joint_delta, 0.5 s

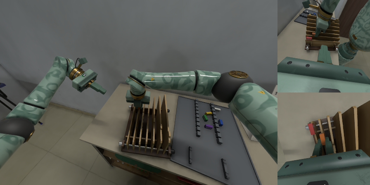R joints 98 10 -97 88 -134 99 -123, 522 0 902, 20 -3 -98, -13 -99 0, 12. L joints 64 33 -30 74 157 -129 -24, 528 175 1009, -27 -82 -50, -95 31 1, 0. Torso joints 279. Base. Head 0 42. Camera 174 0 1321, 74 0 -67, 0 -100 0

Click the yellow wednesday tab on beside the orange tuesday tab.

R505500501502503504499510 L499500500500500500500500 B500500500 E500501
